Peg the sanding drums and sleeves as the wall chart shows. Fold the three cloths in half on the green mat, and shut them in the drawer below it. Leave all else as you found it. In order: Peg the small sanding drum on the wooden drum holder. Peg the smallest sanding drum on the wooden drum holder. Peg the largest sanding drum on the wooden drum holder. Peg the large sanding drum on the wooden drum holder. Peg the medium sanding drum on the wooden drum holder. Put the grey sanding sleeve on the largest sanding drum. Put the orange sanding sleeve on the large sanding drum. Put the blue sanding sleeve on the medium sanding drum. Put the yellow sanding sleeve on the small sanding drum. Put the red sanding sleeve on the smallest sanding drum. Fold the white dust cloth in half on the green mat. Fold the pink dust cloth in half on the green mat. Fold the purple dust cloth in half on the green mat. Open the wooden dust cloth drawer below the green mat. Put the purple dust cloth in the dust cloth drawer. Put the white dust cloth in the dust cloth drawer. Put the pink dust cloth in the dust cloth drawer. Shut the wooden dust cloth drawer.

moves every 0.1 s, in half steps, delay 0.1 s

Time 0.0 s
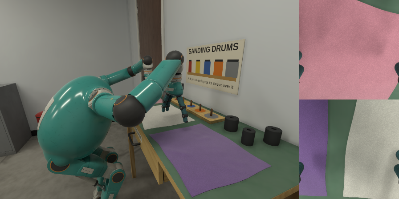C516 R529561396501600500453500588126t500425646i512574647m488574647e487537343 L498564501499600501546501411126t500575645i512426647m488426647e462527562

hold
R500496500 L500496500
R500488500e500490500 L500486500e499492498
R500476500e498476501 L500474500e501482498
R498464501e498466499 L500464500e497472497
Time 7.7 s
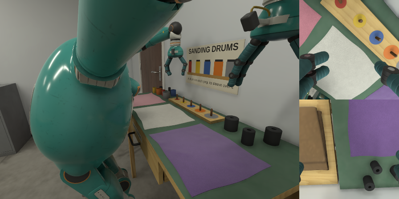C516 R564516320500600500466500594126t500425646i512574647m488574647e508480274 L539524457500600500588500452063t500544646i512464647m488464647e490476512

L485510552500462500500t500499499i500503499m500503499
L483510554500462500500t500492498i500509498m500509498
L483510554500464500500t500498500i500501500m500501500
L485508554500464500500t500491499i500505500m500505500
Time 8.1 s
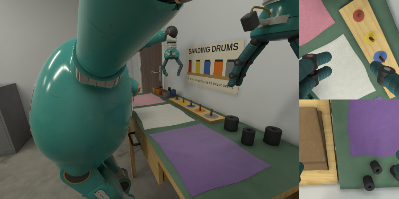C516 R564516320500600500466500594126t500425646i512574647m488574647e508480274 L536526469500600500598500479050t500537645i512469646m488469646e482476519

L485508552501462502500t500500501i500496501m500496501
L485510552501462502500e462496521
L487510551500462500500
L487508553499462498500t500501500
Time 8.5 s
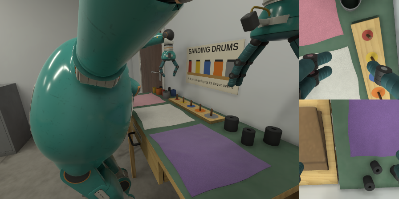C516 R564516320500600500466500594126t500425646i512574647m488574647e508480274 L532529480500600500600500507051t500535646i512467647m488467647e473477524

L485510554500464500500
L485510554500464500500
L487510553500462500500
L487508553500462500500
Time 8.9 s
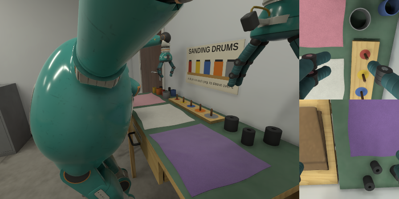C516 R564516320500600500466500594126t500425646i512574647m488574647e508480274 L529531492500600500594500535052t500535646i512466647m488466647e465477528

L485508554500462500500
L485510554500462500500
L487510553500462500500
L487508553500464500500
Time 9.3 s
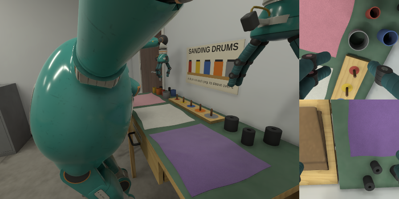C516 R564516320500600500466500594126t500425646i512574647m488574647e508480274 L527533503500600500580500560052t500535646i512466647m488466647e457478531

L487508553500464500500
L487510553500462500500
L489510553500462500500
L489508553500462500500
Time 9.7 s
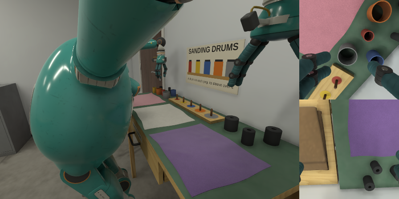C516 R564516320500600500466500594126t500425646i512574647m488574647e508480274 L524535515500600500560500580052t500535646i512466647m488466647e451479533

L487508553500462500500
L487508553500462500500
L487510553500464500500
L489510553500464500500
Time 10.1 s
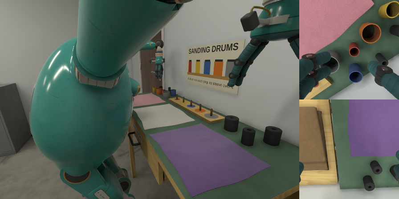C516 R564516320500600500466500594126t500425646i512574647m488574647e508480274 L521536527500600500535500594052t500535646i512466647m488466647e447480534

L489508553500462500500
L487510553500462500500
L487510553500462500500
L489508553500464500500
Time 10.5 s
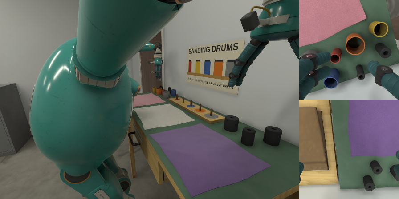C516 R564516320500600500466500594126t500425646i512574647m488574647e508480274 L519539538500600500507500600052t500535646i512466647m488466647e444480534

L490508548500468500500
L490508540500472500500
L493504529500478500500
L496502518500486500500
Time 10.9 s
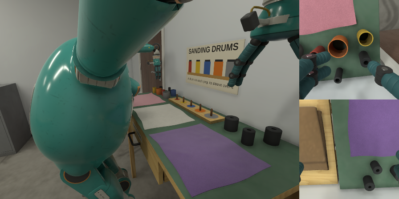C516 R564516320500600500466500594126t500425646i512574647m488574647e508480274 L517540548500600500483500599052t500535646i512466647m488466647e443481535

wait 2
L500500500
hold
Lt500496500i500504500m500504500
L503504503500498500500t500495499i500504499m500504499
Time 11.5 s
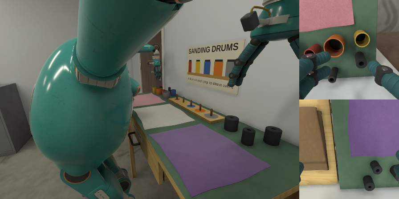C516 R564516320500600500466500594126t500425646i512574647m488574647e508480274 L516540550500600500479500598052t500535646i512466647m488466647e443482535

L506510507500494500500t500497500i500503500m500503500
L510516514500490500500t500494499i500505499m500505499
L514522521500486500500t500489498i500509499m500509499
L521530525500480500500t500501500i500500501m500500501
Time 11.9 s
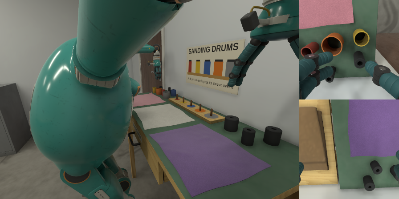C516 R564516320500600500466500594126t500425646i512574647m488574647e508480274 L518542551500600500475500597044t500531645i512470646m488470646e444482535

L524536529500476500500t500504501i500497501m500497501
L522540529500476500500
L519546526502480499500
L515550519502486499500e522516498
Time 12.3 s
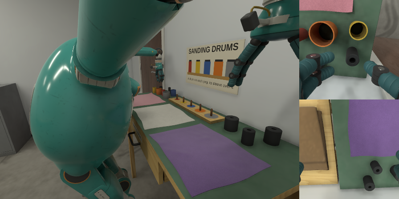C516 R564516320500600500466500594126t500425646i512574647m488574647e508480274 L522550557500600499460501592042t500530645i512471647m488471647e451486535

L509552510500492500500e518516499
L505544505e508516500
L501536502e500510500
L498528501
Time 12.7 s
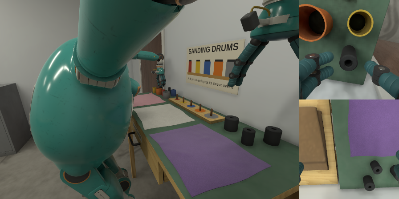C516 R564516320501600500466500594126t500425646i512574647m488574647e508480274 L525560560500600500453500588044t500531646i512470647m488470647e455490534

L500516500
L500508500
hold
hold
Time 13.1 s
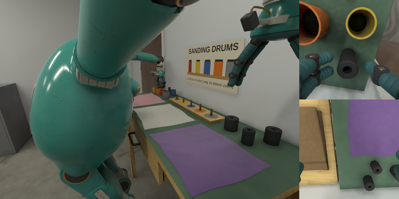C516 R564516320500600500466500594126t500425646i512574647m488574647e508481274 L524565560500600500454500589044t500531646i512470647m488470647e455491535

hold
Lt500491500i500509500m500509500
L502502499t500488500i500512500m500512500
Lt500488500i500513500m500513500
L500502500t500498499i500502499m500502499
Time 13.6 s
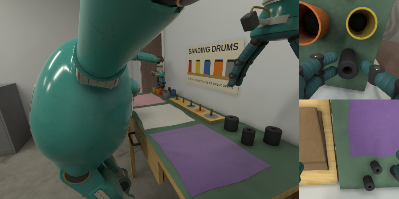C516 R564516320500600500466500594126t500425646i512574647m488574647e508481274 L525565560500600500454500589027t500522646i512478647m488478647e455491535

Lt500494498i500505498m500505498
Lt500488495i500507497m500509496
Lt500485494i500511496m500512496
L500500500i500510497
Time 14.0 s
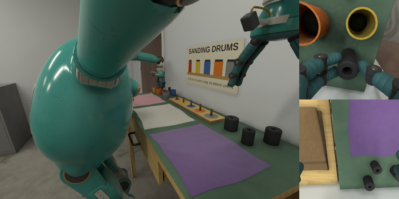C516 R564516320500600500466500594126t500425646i512574647m488574647e508481274 L524565560500600500454500589021t500519645i512482646m488480646e455492535

Lt500492497i500506498m500509497
Lt500492498m500509498
hold
hold
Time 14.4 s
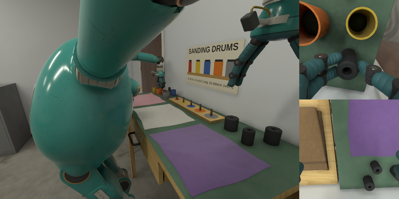C516 R564516320500600500466500594126t500425646i512574647m488574647e508481274 L524565560500600500454500589021t500519645i512482646m488480646e455492535

L500490500
L500478500
L500462500
L499448498
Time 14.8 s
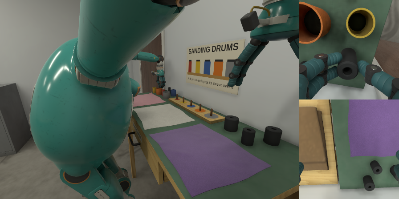C516 R564516320500600500466500594126t500425646i512574647m488574647e508481274 L524562560500600500454500589021t500519645i512482646m488480647e455491534

L501428496
L503420487
L510434460500502500500
L520458435
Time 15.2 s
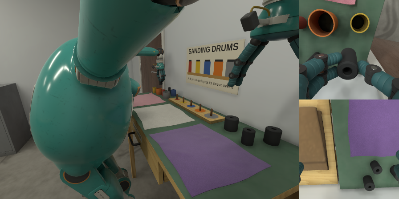C516 R564516320500600500466500594126t500425646i512574647m488574647e508481274 L525547558500600500454500589021t500519645i512482646m488480647e454486534

L526480419498504501500
L528494412498504501500
L530500411498504499500
L530500409498504499500e519492493
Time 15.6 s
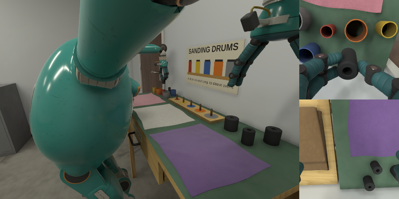C516 R564516320500600500466500594126t500425646i512574647m488574647e508481274 L531543540500600500456500590021t500519645i512482646m488480647e455483533

L528500410498504501500
L528500412500504500500
L528502412498504499500
L528500412498504499500
